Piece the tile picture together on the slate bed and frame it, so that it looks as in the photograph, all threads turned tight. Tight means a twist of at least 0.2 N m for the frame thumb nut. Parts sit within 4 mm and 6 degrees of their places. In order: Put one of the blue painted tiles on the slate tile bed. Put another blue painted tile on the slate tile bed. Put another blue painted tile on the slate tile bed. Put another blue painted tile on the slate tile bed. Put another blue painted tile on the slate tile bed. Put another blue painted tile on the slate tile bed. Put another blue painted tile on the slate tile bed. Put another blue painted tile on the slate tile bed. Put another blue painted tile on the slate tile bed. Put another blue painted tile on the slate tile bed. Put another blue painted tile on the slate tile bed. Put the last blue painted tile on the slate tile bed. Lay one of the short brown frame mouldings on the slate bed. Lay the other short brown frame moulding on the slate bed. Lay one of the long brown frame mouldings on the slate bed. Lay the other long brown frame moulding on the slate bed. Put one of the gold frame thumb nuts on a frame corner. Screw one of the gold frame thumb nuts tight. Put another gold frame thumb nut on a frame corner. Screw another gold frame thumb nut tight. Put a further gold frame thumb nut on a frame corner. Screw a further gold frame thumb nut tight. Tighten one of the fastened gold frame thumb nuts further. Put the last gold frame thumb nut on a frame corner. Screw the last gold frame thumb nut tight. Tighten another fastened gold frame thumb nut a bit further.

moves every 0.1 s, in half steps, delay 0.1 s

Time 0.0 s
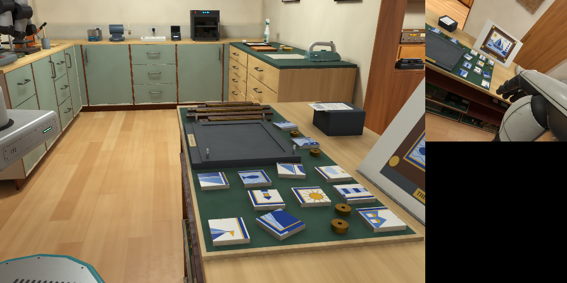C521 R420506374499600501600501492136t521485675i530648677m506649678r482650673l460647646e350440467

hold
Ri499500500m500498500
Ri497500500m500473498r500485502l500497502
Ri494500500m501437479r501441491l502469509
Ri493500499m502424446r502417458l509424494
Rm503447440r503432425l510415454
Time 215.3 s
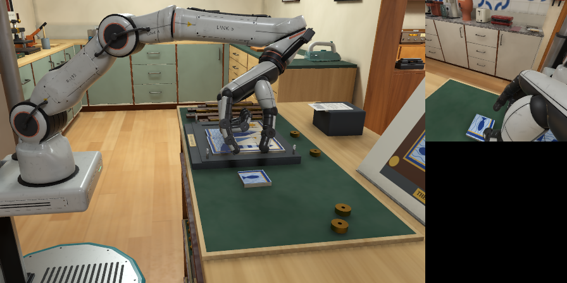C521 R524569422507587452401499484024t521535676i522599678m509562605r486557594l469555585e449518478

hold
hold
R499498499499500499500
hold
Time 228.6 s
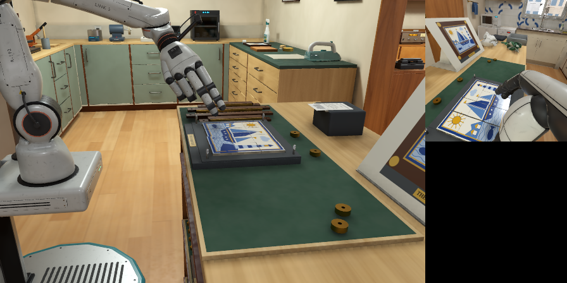C521 R503561487550586501514493401136t521485675i533648677m509648678r486557594l469555585e368486483

R504494518498474504500t500510502i500488501m500488500
R505488531498458507500t500512501m500488500
R506486541497444508500t500511500i501495498m500488500
R508486543497442508500i501494499m500488500
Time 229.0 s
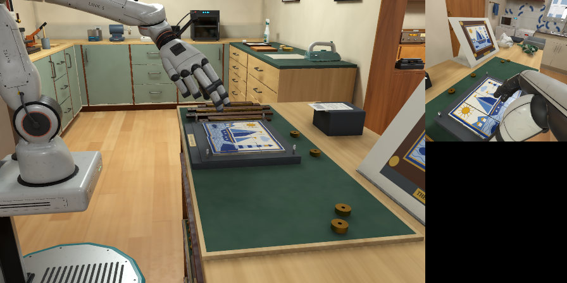C521 R504560493545589511537493407119t521495677i533635679m509636678r486557594l469555585e364487482

R508488543498444507500i500490500m500488500
R509490538497448506500t500503498i500489500m500488500
R508492534496454504500t500509500i500489500m500488500
R506492533497458503500t500512500i500489500m500488500
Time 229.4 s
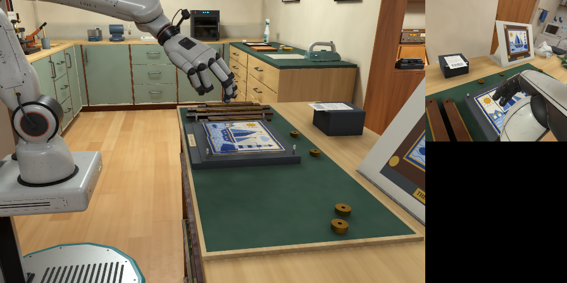C521 R506559504530592525574494433094t521504677i534622678m509618678r486557594l469555585e359488483

R506494530497462503500t500512500i500489500m500488500
R508496528497464503500t500511500i500488500m500488500
R506498530497464503500t500511500i500488500m500488500
R505498528497466503500t500511500i500487500m500495500
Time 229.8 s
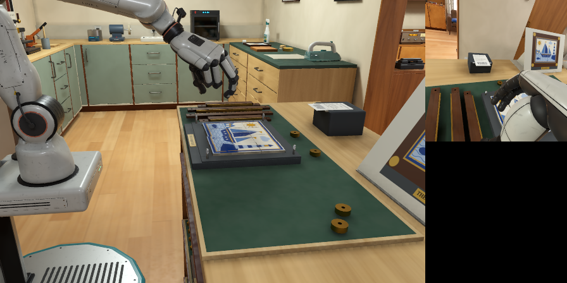C521 R506558511519594529590495456063t521519677i534606678m509602678r486557594l469555585e362487485

R506496527496466501500t500510500i500494500m500495500
R505498528496466501500t500510500i500495500
R506500530496464501500t500505500i500498500m500499500
R506500530496464501500t500505499i500494499m500496499r500500499l501500499
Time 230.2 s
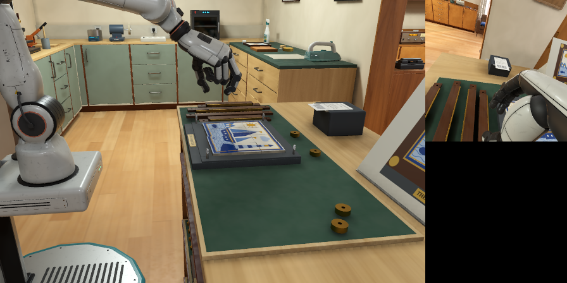C521 R507558516511595529597496478046t521530677i534598678m509597678r486557594l469555585e365486486

R508498531496464501500t500501500i500499500m500499500r500500501l501500500
R505498534496460501500t500504500
R505500537496458501500t500508499i499497499m500497499r500500499l500500499
R506500538494456500500t500501500i500501500m500501500r500500499l500500501
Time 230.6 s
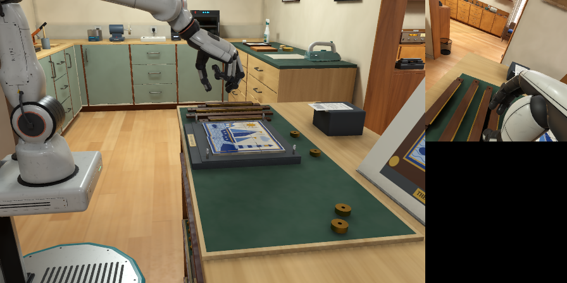C521 R508558523501597526600497507040t521534676i534596678m509596678r486557594l470555584e372485487

R506500541494454500500t500500501i500501500r499500500
R506498547493450498500t500498501r500500501l500500501
R506498550494446497500
R506500552494442497500
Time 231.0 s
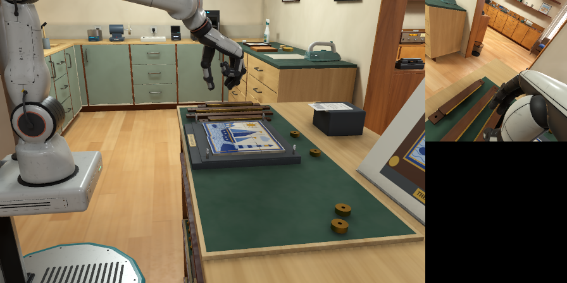C521 R510558532494598518591498542039t521536677i533596678m509597678r486557594l470555585e382485488

R506502555493438496500
R506504558493436496500
R506510561494434494500
R503518561496432493500
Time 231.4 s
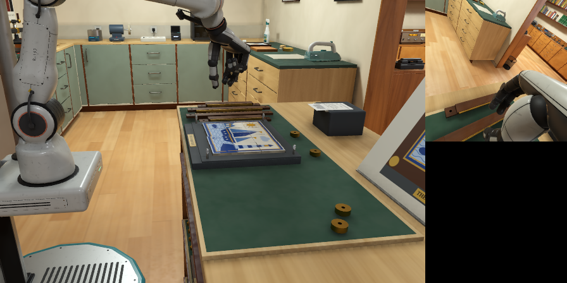C521 R511558544491599508562499579039t521536677i533596678m509597678r486557594l469555585e397487491

R503528561497432491500
R503534558497434491500
R502538557497436491500
R500534550499444493500
